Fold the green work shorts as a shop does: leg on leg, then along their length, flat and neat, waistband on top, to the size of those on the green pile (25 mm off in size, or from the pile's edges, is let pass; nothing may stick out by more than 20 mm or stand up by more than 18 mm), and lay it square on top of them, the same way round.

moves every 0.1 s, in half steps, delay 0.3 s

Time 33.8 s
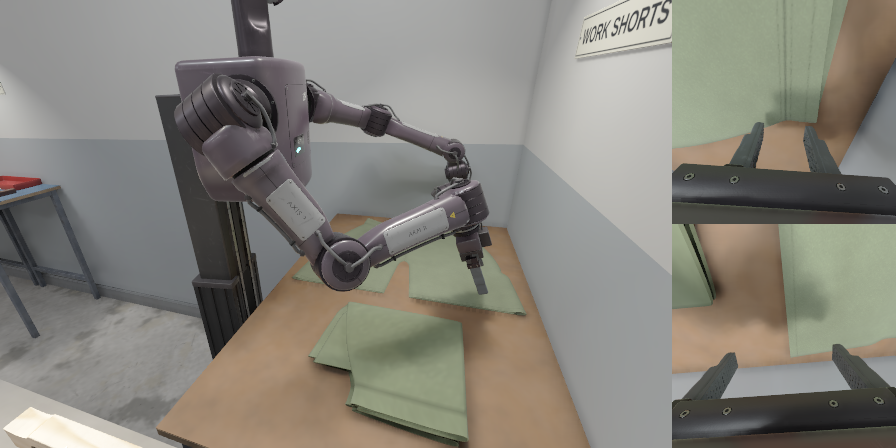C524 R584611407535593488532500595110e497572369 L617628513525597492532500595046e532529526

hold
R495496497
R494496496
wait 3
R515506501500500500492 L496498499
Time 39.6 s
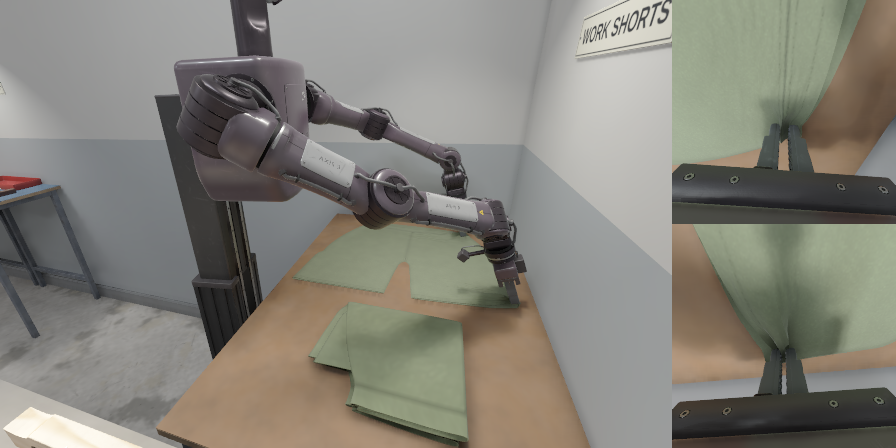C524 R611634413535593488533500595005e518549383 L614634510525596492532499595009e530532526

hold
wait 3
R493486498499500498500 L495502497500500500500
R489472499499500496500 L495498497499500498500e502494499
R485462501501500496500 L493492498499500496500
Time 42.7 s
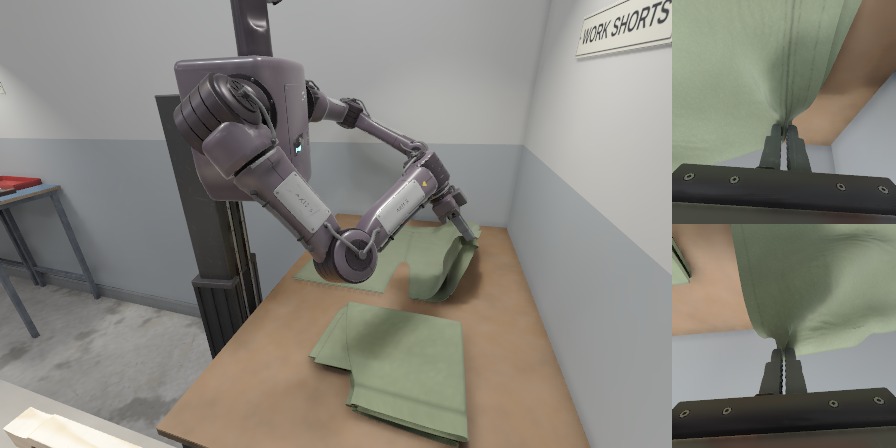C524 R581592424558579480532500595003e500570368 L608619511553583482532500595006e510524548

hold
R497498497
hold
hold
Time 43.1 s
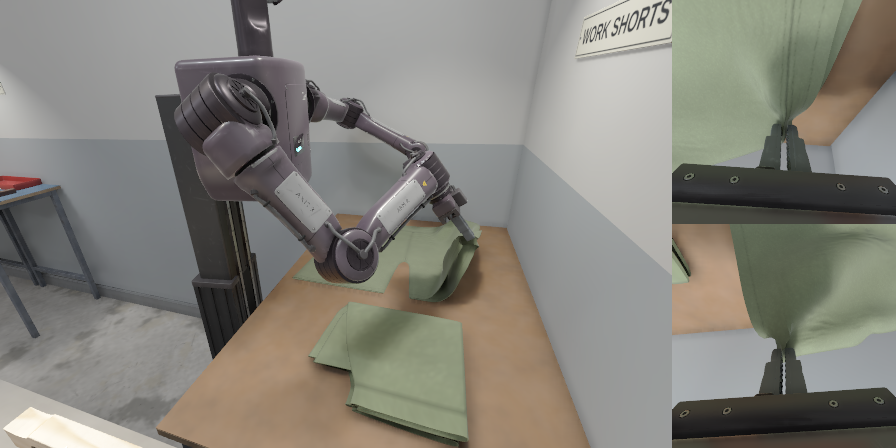C524 R581592424558579480532500595003e500570367 L608619511553583482532500595006e510524548

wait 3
B496501500
B487502500
B475504499
B464506499
B454508500
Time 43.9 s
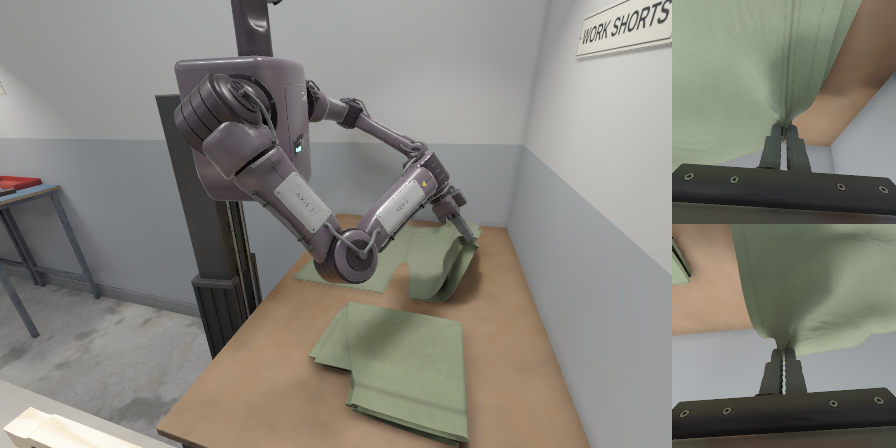C524 R581592424558579480532500595003e500570368 L608619511552583482532500595006e509524548

B447510500
B441511499
B439511499
B438510499
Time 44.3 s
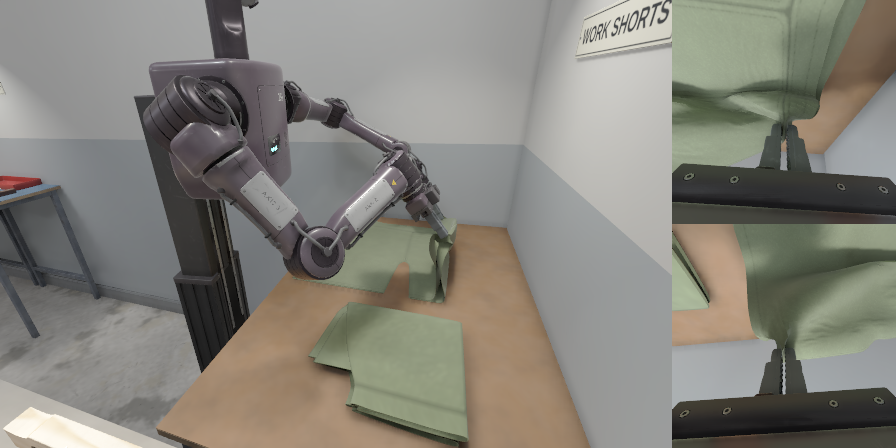C524 R563592430558579480532500595003e485570372 L591619517553583482532500595006e494524553

B440510499
B443510499
B450509500
B457508500
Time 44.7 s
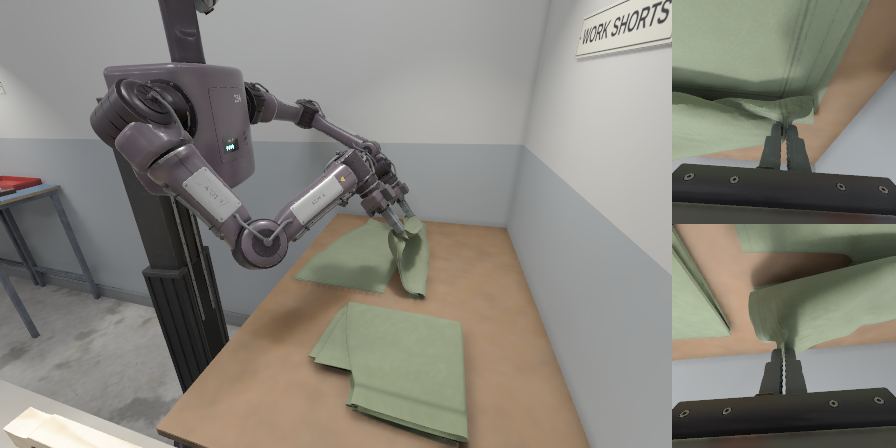C524 R537592439558579480533500595003e459570382 L565619526553583482533500595006e469524562

B466506500
B477504499
B489502499
hold
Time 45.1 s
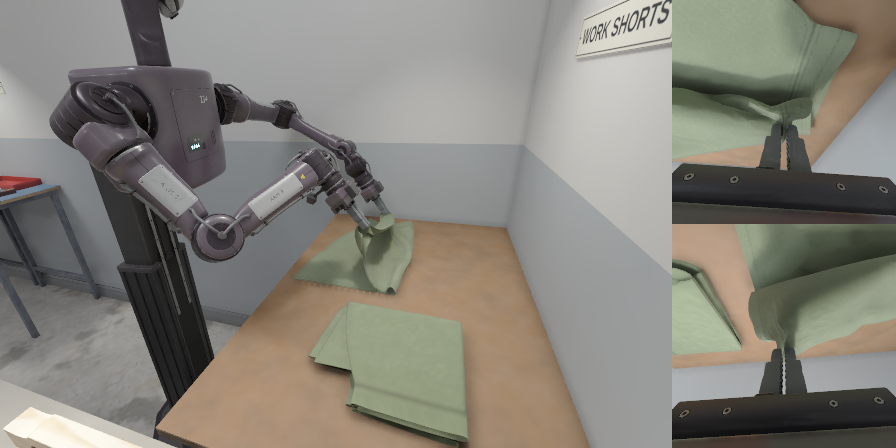C524 R516592446559578480533500594003e437569389 L544619533553583482533500594006e448524569

hold
hold
hold
hold
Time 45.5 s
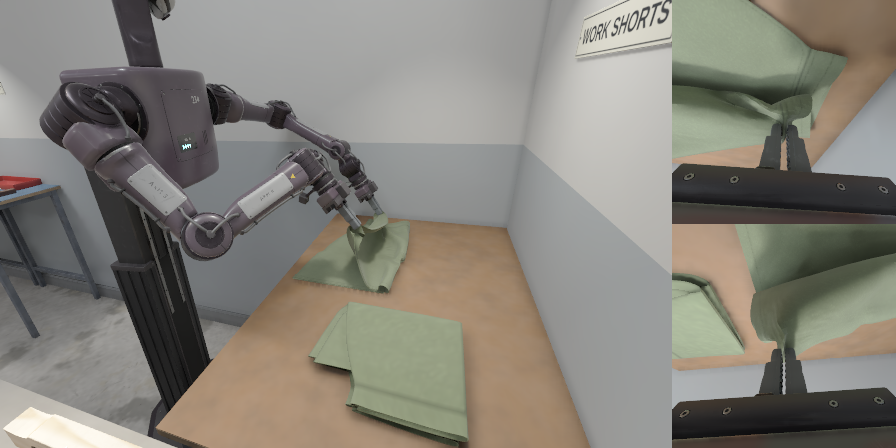C524 R512592447558579480533500594003e431569391 L540619534552583482533500594006e442525571

hold
hold
hold
hold
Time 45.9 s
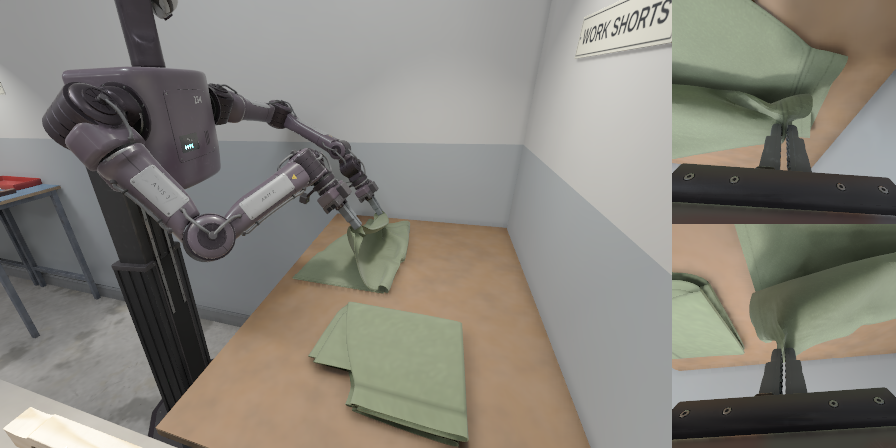C524 R512592447558579480533500594003e431570391 L540619534553583482533500594006e441524572

hold
hold
hold
hold
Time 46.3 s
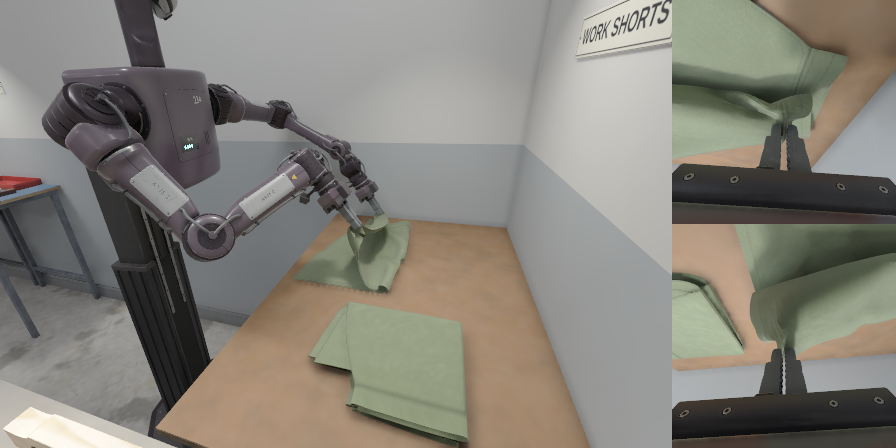C524 R512592447558579480533500594003e431570391 L540619534552583482533500594006e441524572

hold
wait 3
R490502501499500496500 L496496499499500496500
R482506504497500492500 L496496499497500492500
R479508505497500492500 L496498499497500491500
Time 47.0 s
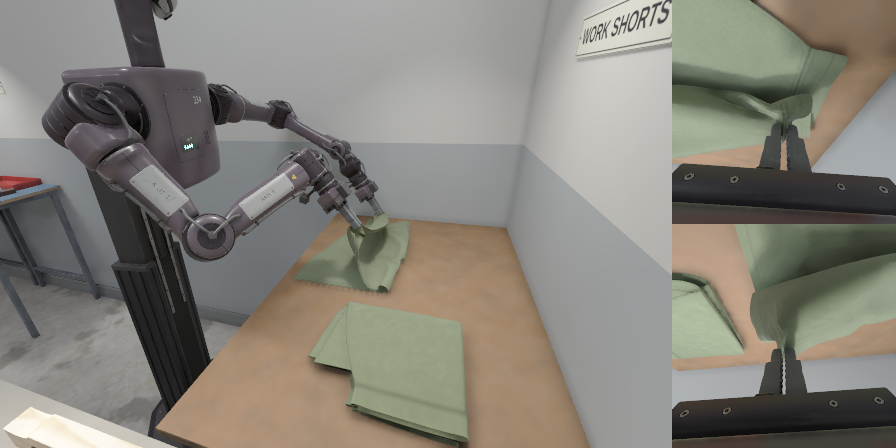C524 R512592447558579480533500594003e431570391 L540619534552583482533500594006e441524572

R476512504497500491500 L496498499496500489500
R475512506496500489500 L497498499496500489500
R475514506496500489500 L496498499496498489500
R473516507496500489500 L496496499497498484500
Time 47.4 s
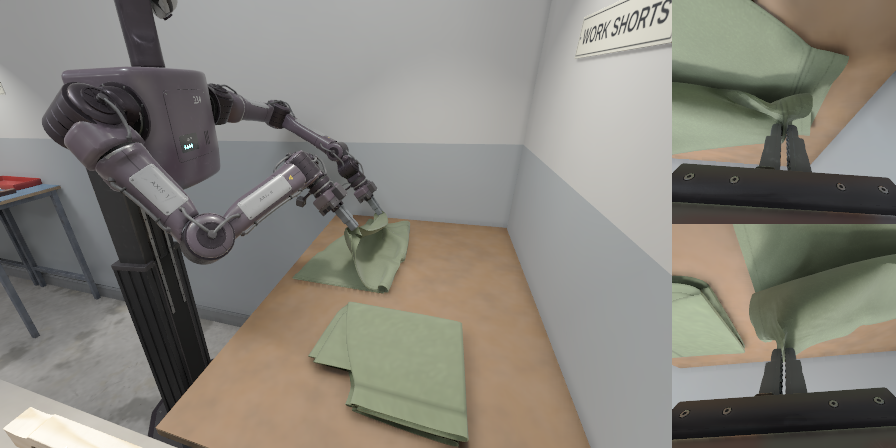C524 R510593448561576479533500594003e431569388 L540619534555581480533500594006e440524573

R473518507496500489500 L496498499497500484500
R471520508496498487500 L496498499495500485500
R473522507495500485500 L496498499495500485500
R473522507496500487500 L496496499494500483500
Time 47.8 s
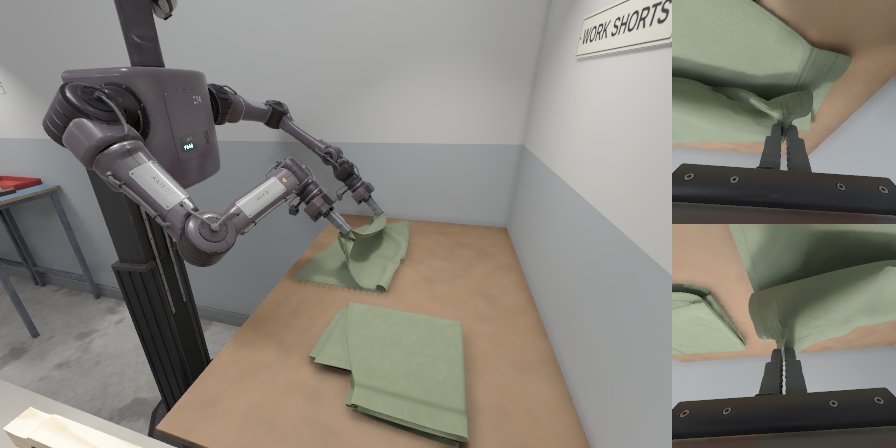C524 R504597450568569476533500594003e434566383 L540619534564574478532500595006e437524574

R473522507496500487500 L496496501494500483500
R474524504495500485500 L496498501495500485500
R477526506495500485500 L496500499496500487500
R477526506496500487500 L495500497496500487500
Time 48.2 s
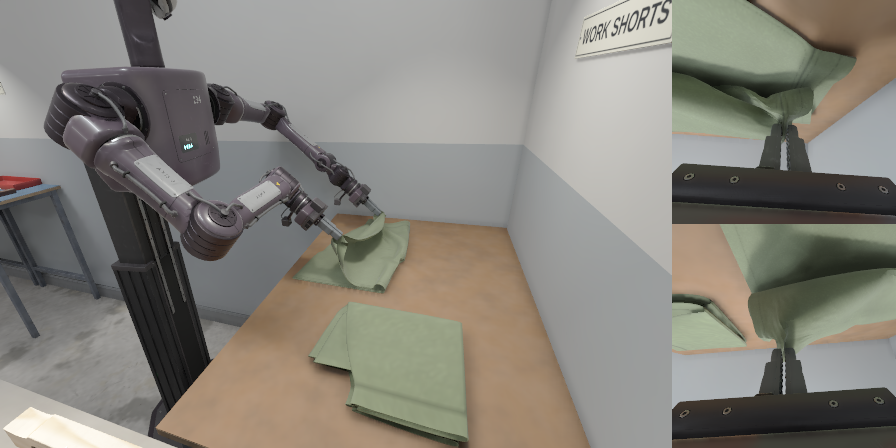C524 R499602452575561474533500595003e439560381 L539619534572565475533500595006e434525575

R479526505496500487500 L496500499496498487500
R479526505496500487500 L496498501496498487500
R480526503496500487500 L496498501496500487500
R482526502497500486500 L496500499496500489500
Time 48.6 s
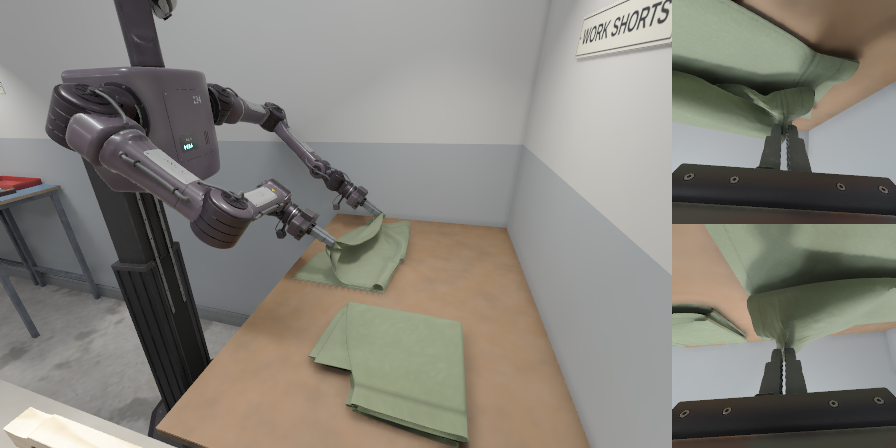C524 R494608454582551472533500595003e443556385 L539619535578556473533500594006e433527575

R484524503496500487500 L496500499496500489500
R486522503496500489500 L494500500497500491500
R486522503497500491500 L496498499497500491500
R487520500497500492500 L496500499499500490500
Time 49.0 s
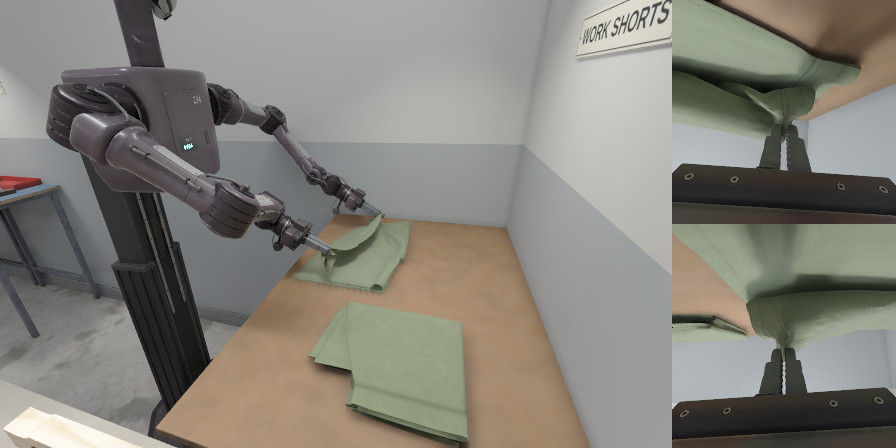C524 R490615455587540470533500595003e445554391 L538619535583547471532500595006e433530574

R488516502498500494500 L497500499499498492500
R494508500499500496500 L497498499
hold
L497496499500500500500
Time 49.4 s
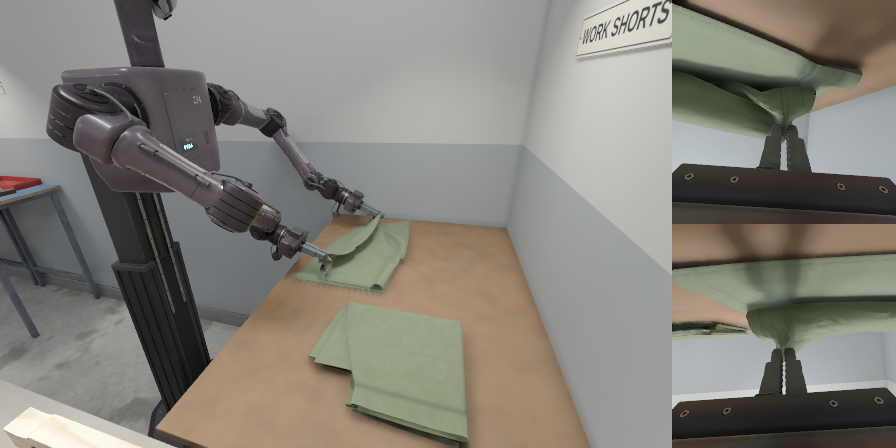C524 R487620455589533469533500595003e445555397 L538620535586540470533500594006e433532574

hold
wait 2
L498498501
R499500498 L501498502
hold
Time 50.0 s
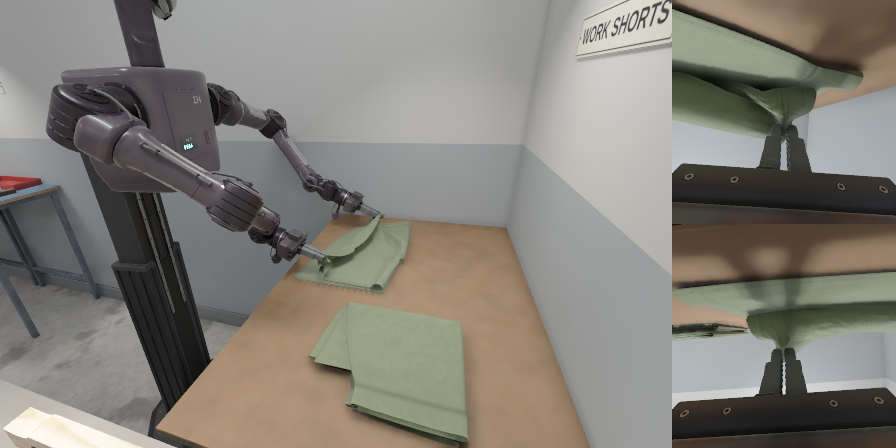C524 R487621456590531469533500595003e445555399 L537620535587539470532500595006e433533573

L497496499
hold
hold
hold
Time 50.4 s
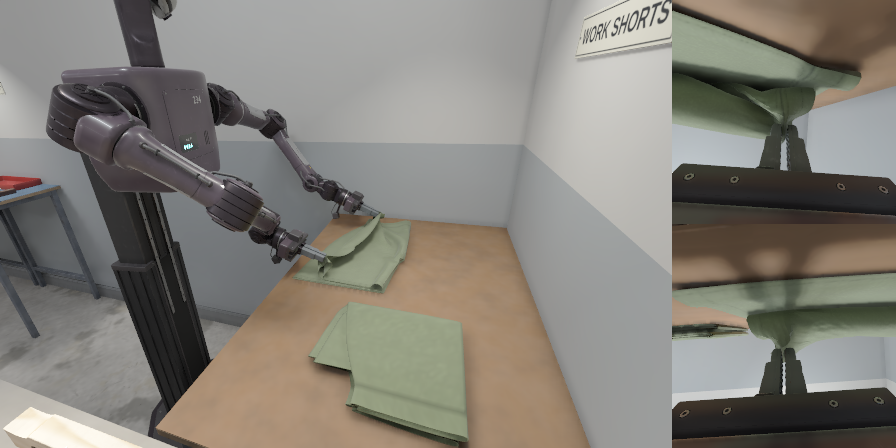C524 R487621456590531469533500595003e445555399 L538620536587539470532500595006e434533573

hold
R497498499500500500513 L499498498500500500510
R497498497 L500498500
R496500495500500500527 L501498504500500500524
R496500495 L500498506
R496500495500500500526 L499498503500500500521
R496498493 L497498503
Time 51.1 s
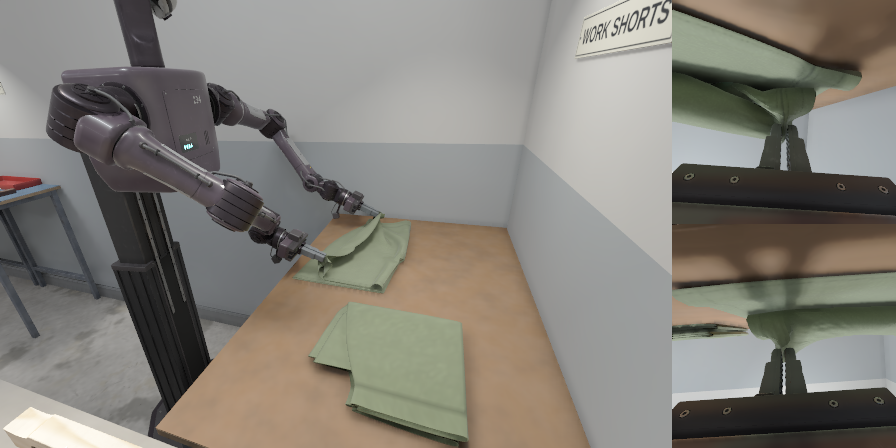C524 R487621456590531469533500595003e445555399 L538620536587539470532500595008e434533573

R496498493501500497503 L497498503
R494498494 L495498504
R492498494500500500503 L492498503500500500505
R489498497501500502500 L491496503
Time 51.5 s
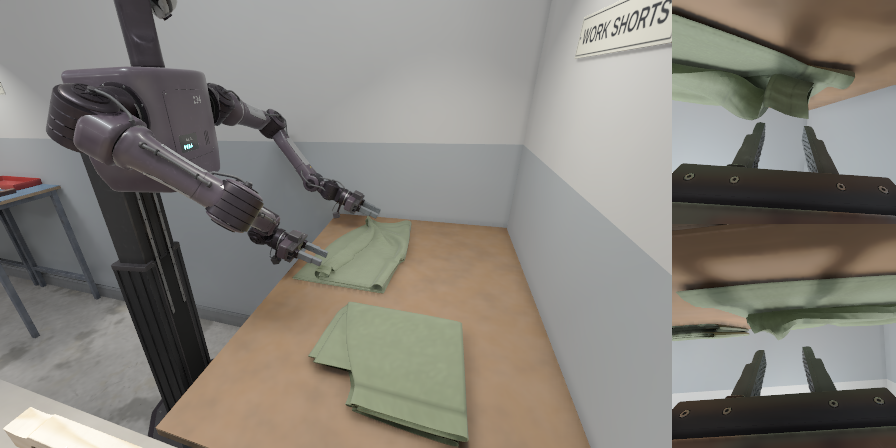C524 R486621455590531469532500595042e445555398 L538620537587539470532500595042e433533573

R485496499501500502500 L487496504499500498503
R483496499501500502500 L485496507
R481496500501500502500 L484496508501500502500
R479494501503500508500 L481494506501500504500
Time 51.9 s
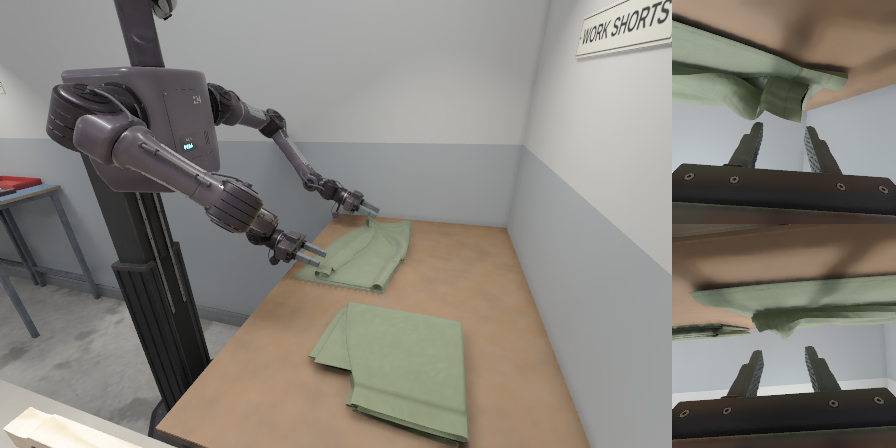C524 R485621454590531469532500595048e445555397 L537620538587539470532500595047e433532574

R477494501504500511503 L477492508502500506500
R477492501504500513500 L477492506503500509500
R477490501504500513500 L477488508505500509500
R476486504504500513500 L475484506503500508500
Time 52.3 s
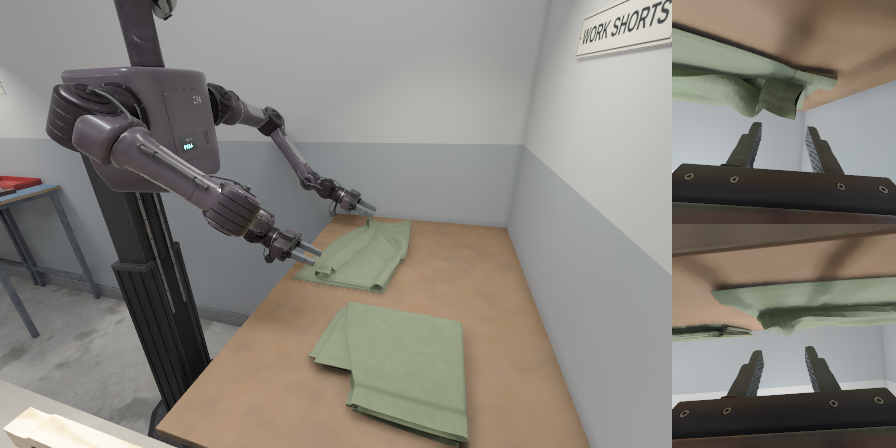C524 R481620454589535470532500595048e444557395 L534619540587540471532500595050e431531575

R474484504504500513500 L471482508503500508500
R473482503504500511500 L468480506503500508500
R472480503504500511500 L468476504503502508500
R470478504504500513500 L466474505503502509500
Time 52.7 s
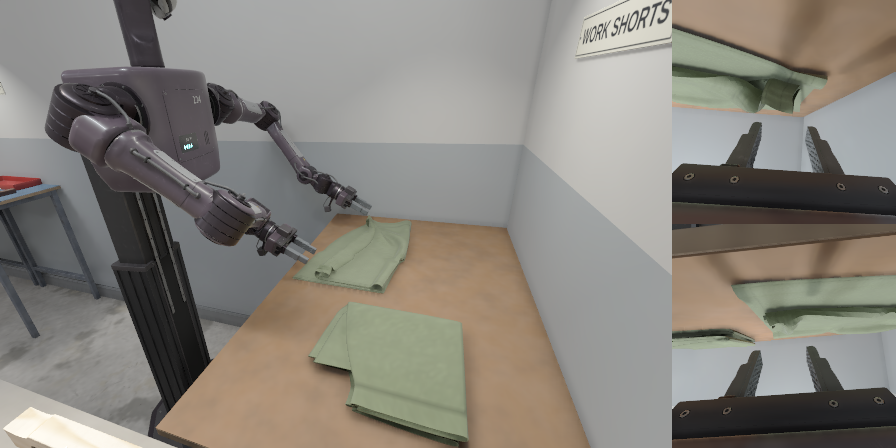C524 R476618455585545471532500595051e441559390 L529617542584546472532500595050e427525578

R468476506504500513500 L466474505503500509500
R468474506506500513500 L464472506503500508500
R468474506506500511500 L462472506503500508500
R480484503502500506500 L475482502
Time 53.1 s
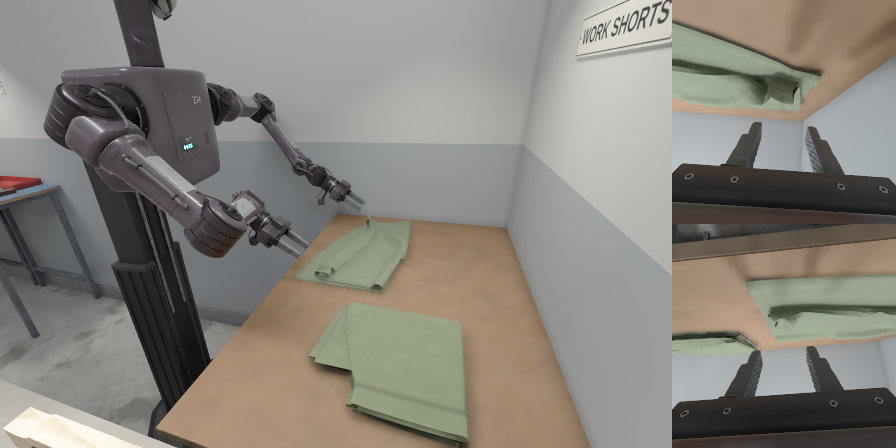C524 R470614456579554473532500595051e437563386 L522613544580553472533500595050e422517581

L491494499
hold
hold
hold
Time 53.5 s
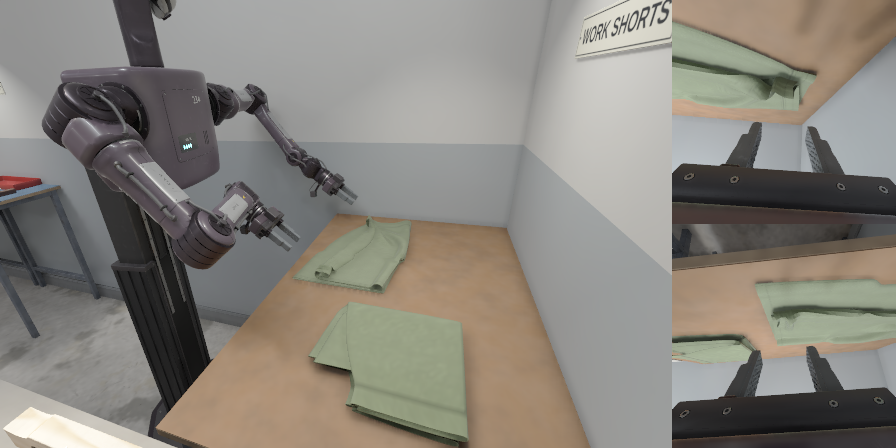C524 R464609458575561475532500595051e432567384 L515608545578557473532500595050e416510582

hold
L495496497
hold
L497498499
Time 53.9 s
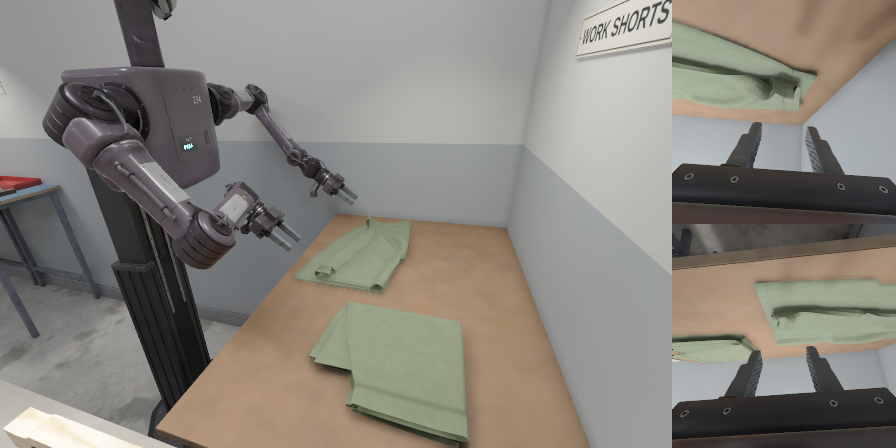C524 R465609458575561475532500595051e432567384 L516608545578557473532500595050e416510582

hold
hold
R517500494502502506500 L507500477504500507504
R537500492506504511504 L517504456506502513510
R549504490508504512500 L523504444507502515500
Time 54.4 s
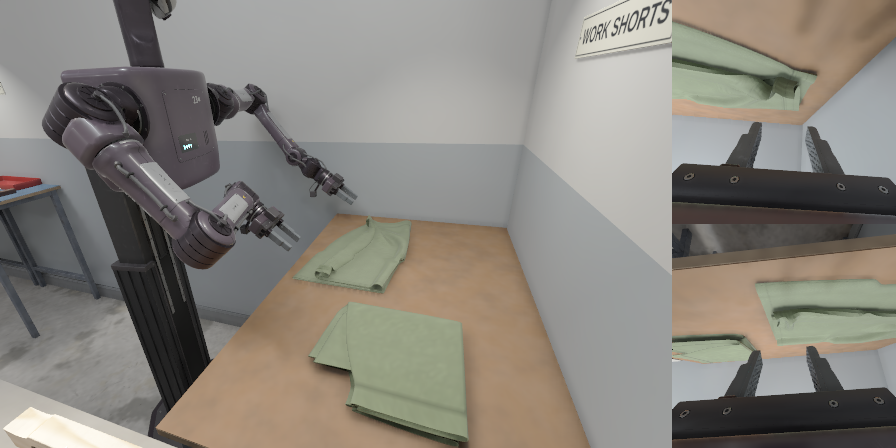C524 R465609458575561475532500595051e432567384 L515608545578557473532500595050e416510582

R555506488509504514507 L524508439508502518517
R558506489510504516500 L525510437507502521500
R558508489510504518510 L527510436508502523525
R560508490510506518500 L527512434510502524500e567538473
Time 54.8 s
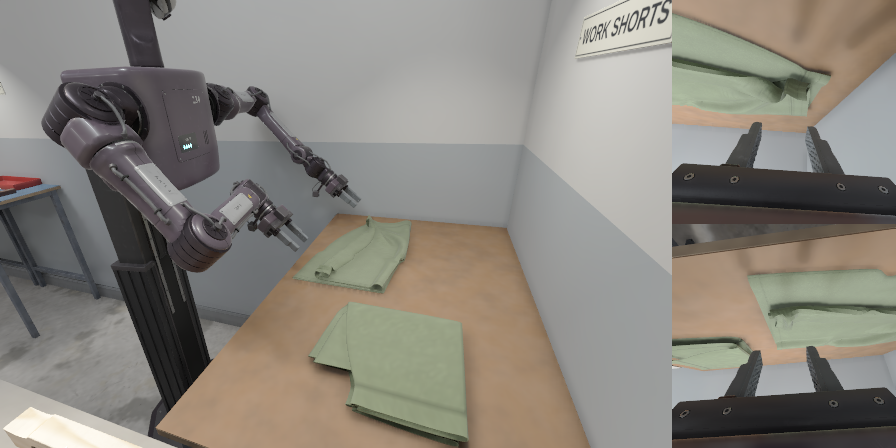C524 R472610457570567475534499594051e431568382 L519609537573564475533499594050e419513582

R560510490510506518503 L524512433511502526530
R558512491511506520500 L525512437511502526500
R554512490513506521504 L522518440511504528510
R548514492513506521500 L519518443514504529500
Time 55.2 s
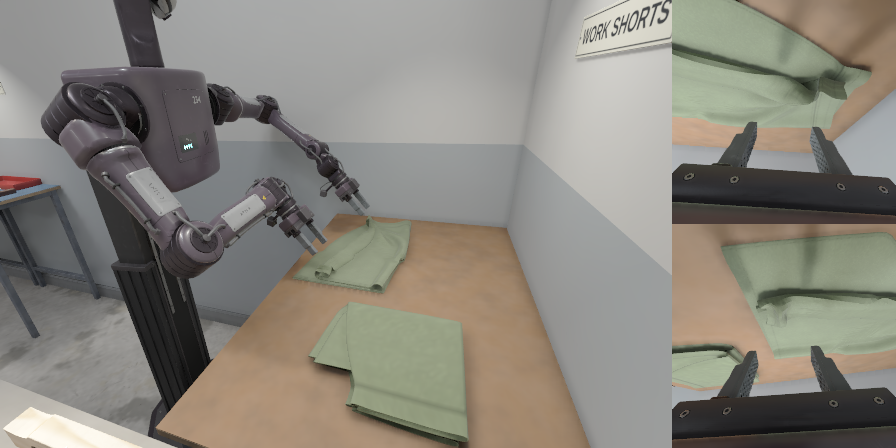C524 R486612455559578478539497592061e426571382 L525612523560577478535499594068e430521578

R542516494511506521504 L515518451514502529509
R534516495511506521500 L511516458511502528500
R527514497513506519500 L508514468511502526500
R512508498508504510500e516490528 L502508480508502516500
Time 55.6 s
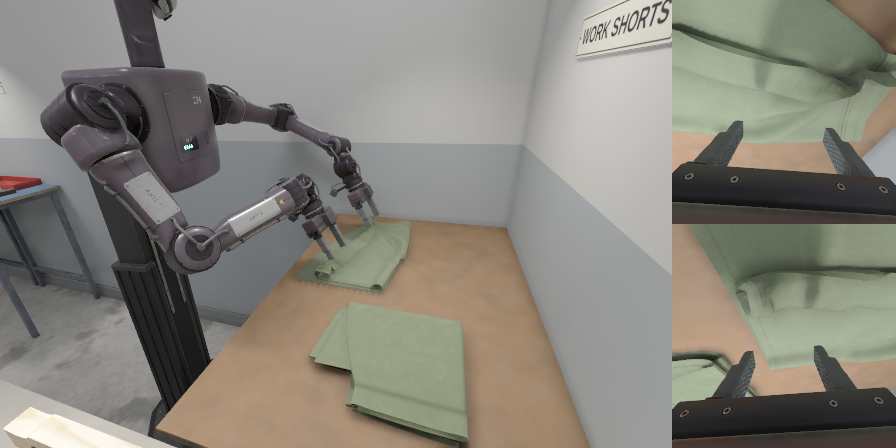C524 R499615453544588483544495590068e422576391 L531616510542589484538499593093e448528567

Re523484513
R497496499e523482507
R496496501500500500500e525482506
R497498499e529480505
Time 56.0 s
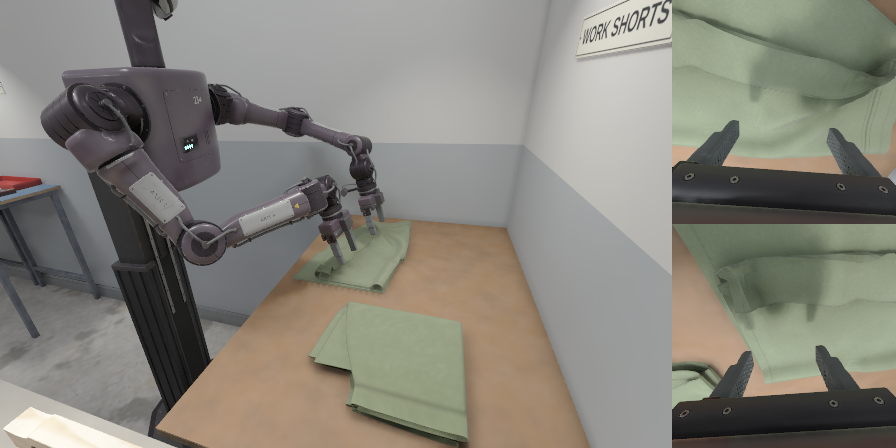C524 R505619452531594489548495587072e423575400 L534619503525596491539498592102e460531554

Re531478504
Re534476501
R497498499e537470498
Re539466496
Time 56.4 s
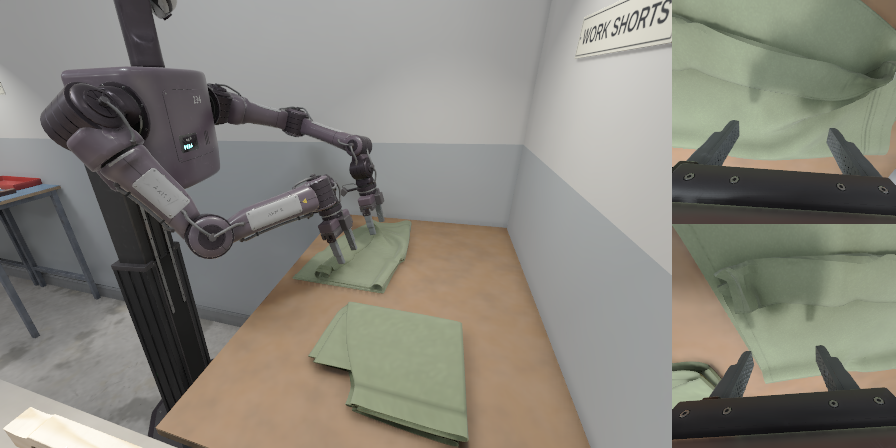C524 R505619453531594488548495587072e427572401 L533619503525596491539498592102e460531554

Re541464490
Re542460486
Re543456484
R499500498503502503503e538458487 L499502496501500504508
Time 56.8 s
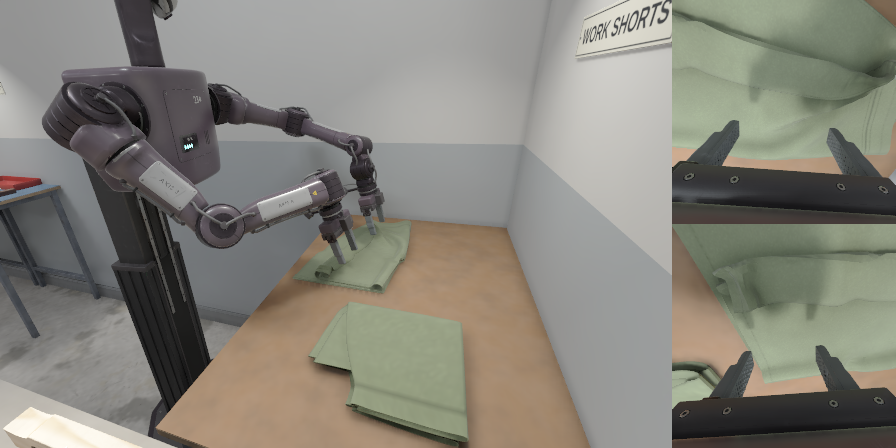C524 R505619453531594489548495588072e434567401 L533619503525596491539498592102e460531554

R504508499506504513500e526470502 L501510491505502515500
R508514499510504518500 L502514487510502522500
R508518499510502516500 L502518487508500518500
R504518501506500513500 L499518490506500513500
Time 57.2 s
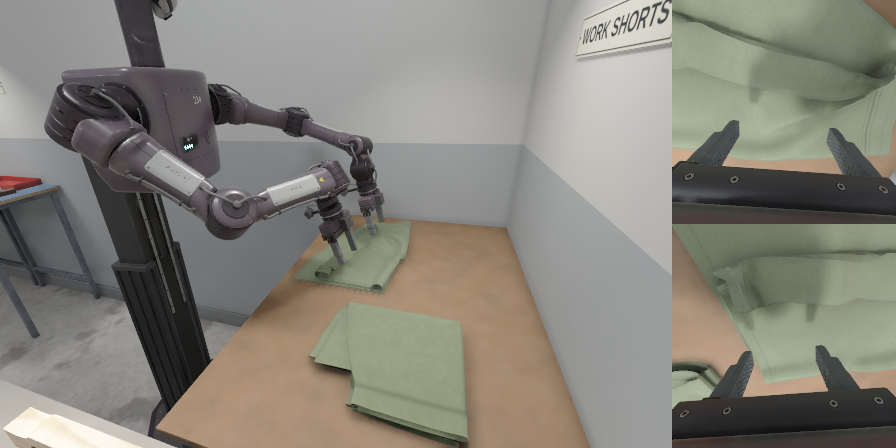C524 R505619453530595489549495587072e443558397 L533620503524597491539499592102e461531553

R501518502504500511500 L496516495504500511500
R499520503503500509500 L497516497503500509500
R498520501503500508500 L497516497503500509500
R497520499503500508500 L496516495503500509500
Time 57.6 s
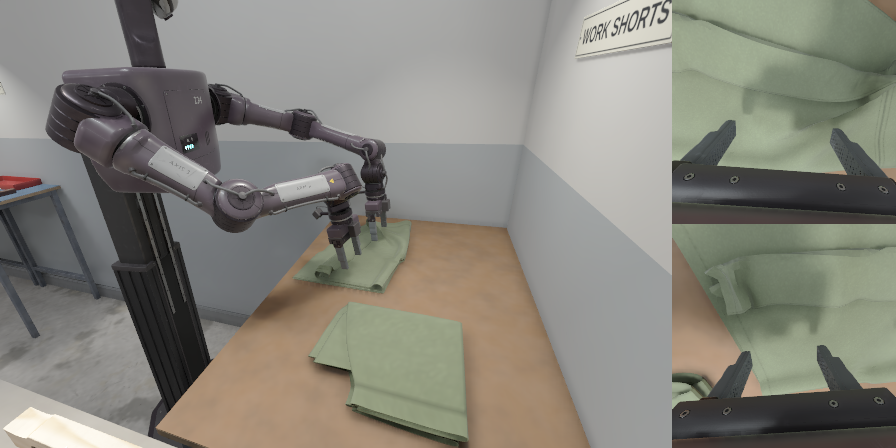C524 R508623453518598494551496586075e445555400 L535624500510599497540499591110e468532541

R497518499503500508500 L497514497504500507500
R497512499502500506500 L497510497
R496508499 L496506499501500502500
R493506498 L492506503
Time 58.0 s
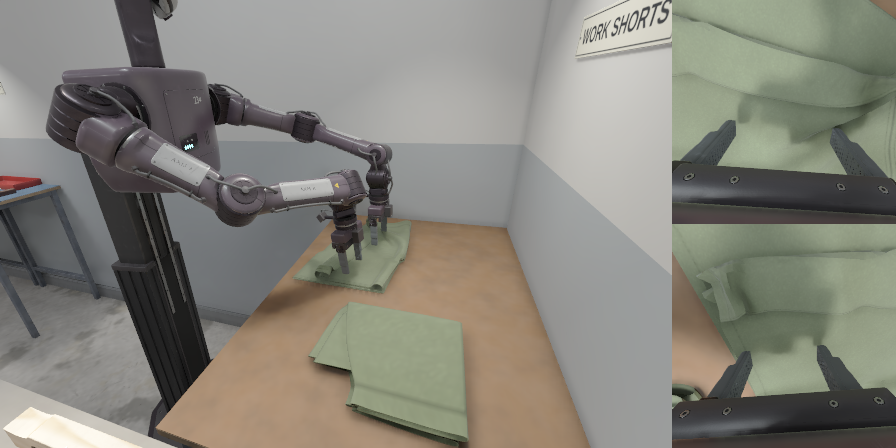C524 R508628453511599496551498586075e446554403 L534628500502600499540500591110e471533533

R491506499 L492506501
R491506499 L492508501
R491506499 L492506501
R491504499501500502500 L490504501
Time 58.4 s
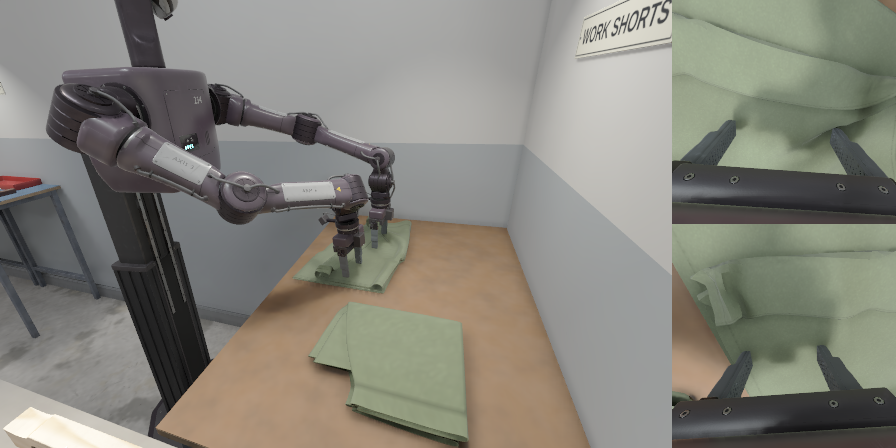C524 R508631453508600497551498586075e446553404 L534631500500600500540500591110e472534529

R488500502502500506500 L488500502501500502500
R484498503503500508500 L484498503
R480496504505500509500 L482496502501500504500
R477496506505500509500 L477496506502500506500
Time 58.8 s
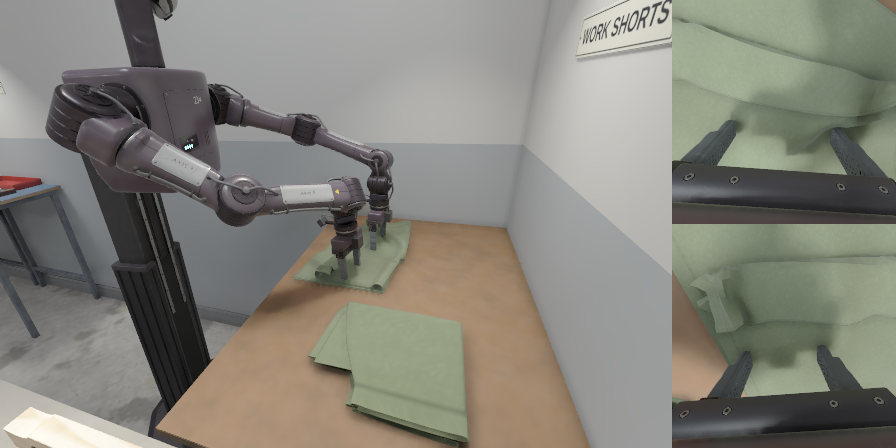C524 R506633454508600497551499586075e446554404 L533633500500600500540500591110e471535530

R473498507504500511500 L474496504
R469498508504500511500 L471498508501500504500
R465496510504500511500 L468498511502500506500
R465498510504500511500 L465498510502500506500
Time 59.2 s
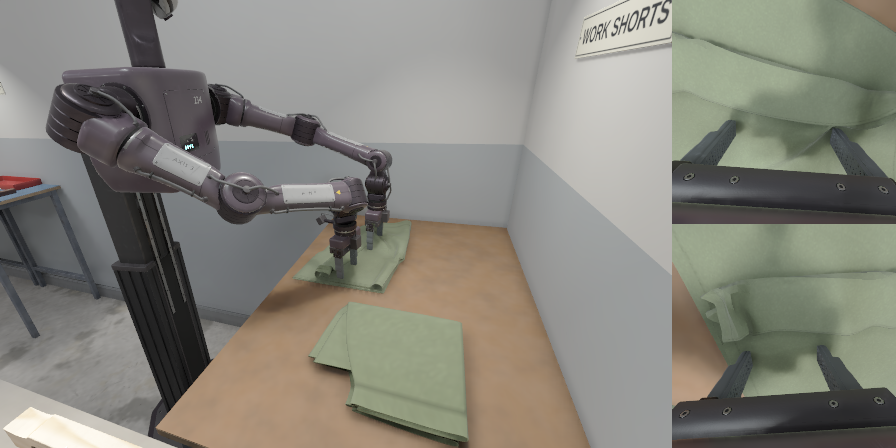C524 R503633455501600500551499586075e446554405 L530632501497600501540501591110e471535532

R468496511503500509500e506488511 L467496509501500504500
R468496513505500509500e520468502 L467496509501500504500
R465496510506500511500e532452496 L465498510503500503500
R463498504504500511500e527460497 L463498510504500505500
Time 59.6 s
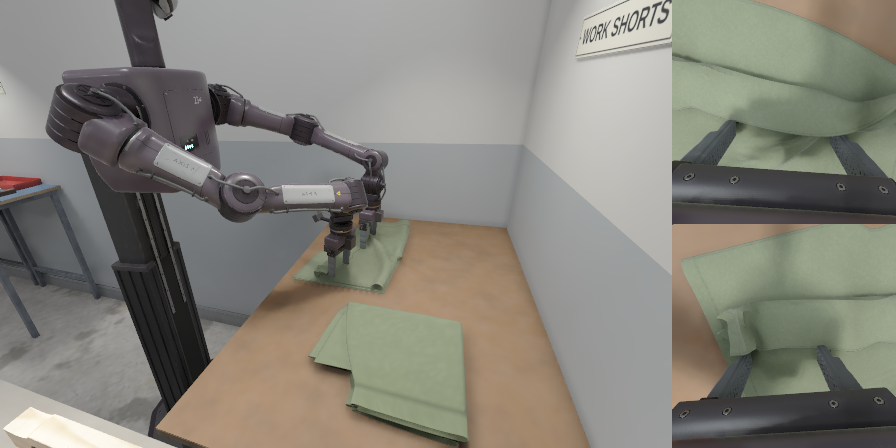C524 R497633457492600503551502586075e445554408 L524632503493600502541501591110e469536536

R473498501501500508500e511478503 L473498507
L488498502
R495496497501500502500
hold
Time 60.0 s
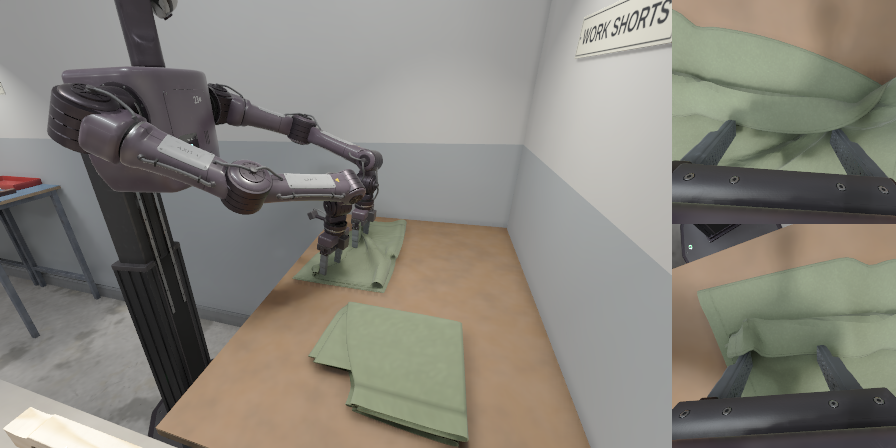C524 R489632460484599506551503586075e450547406 L517632506490599504541500591110e466536541

hold
hold
hold
R493498498 L496500499
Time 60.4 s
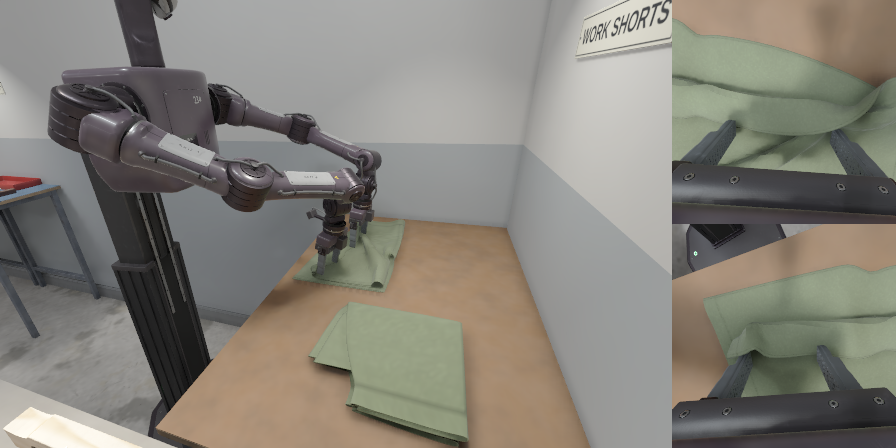C524 R488632460483598506551504586075e450546406 L516632506490599504541501591110e466536542

hold
hold
hold
R497498499
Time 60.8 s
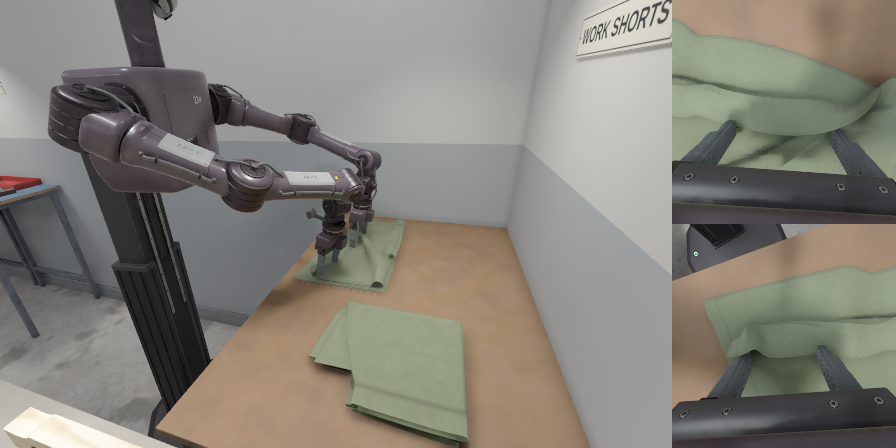C524 R488632460483598506551504586075e450546406 L515632506490599504541501591110e466536542

hold
hold
L497498499
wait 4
R495498497499500498500 L496494499504500499500e506490494
R495498497497498499500 L496490499509500497500e511484490
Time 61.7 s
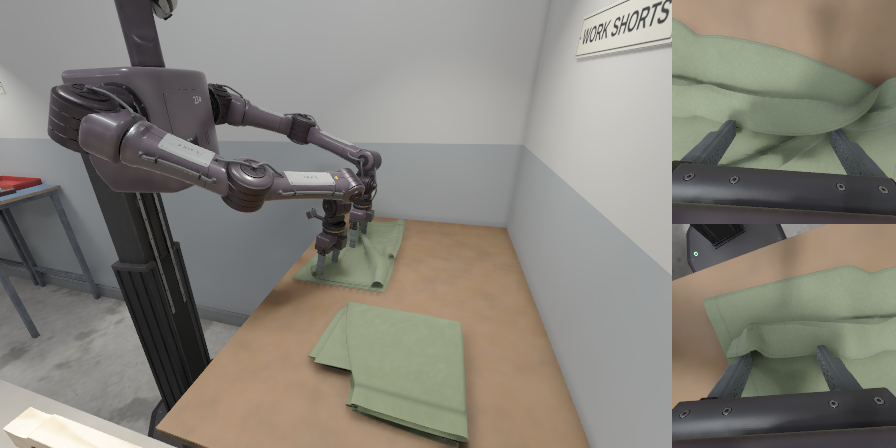C524 R488632460483598506551504586075e450546406 L516632506490599504541501591110e466536542

R495498497497498499500 L497488499511500494500e513488487
R493498498497498497500 L496490499513500494500e512490485
R491498499e504490507 L496492499511500496500e511490484
R491498499497498499500 L493494498509500497500e511492484
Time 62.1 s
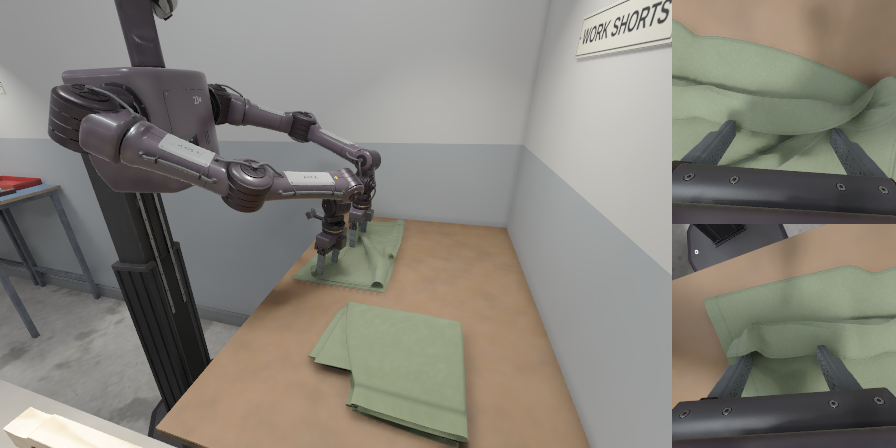C524 R488632460483598504550505586075e450546406 L515631506492599508541496591110e467534541

R492496501499496496500 L491496499e508492491
R488496502501496496500 L489496499e502494499
R485498501501496496500 L488496502e501494502
R484498503501496496500 L484496503499500498500e500492506
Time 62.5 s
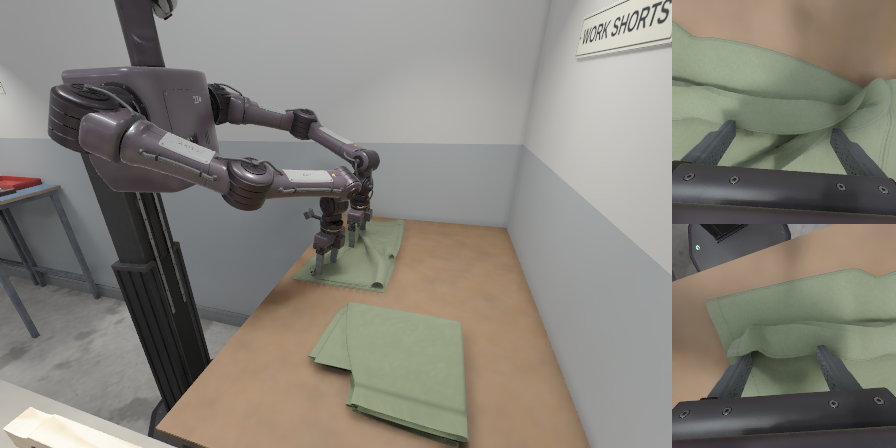C524 R487632460485599502549506587075e450546406 L515630506495599516541487591110e469531540

R484498503501496496500 L482498504e499490509
R482498504501494496500 L479498505e497492509
R482498502503494497500 L479496507e495496510
R482496502503496497500 L479496507e492500513
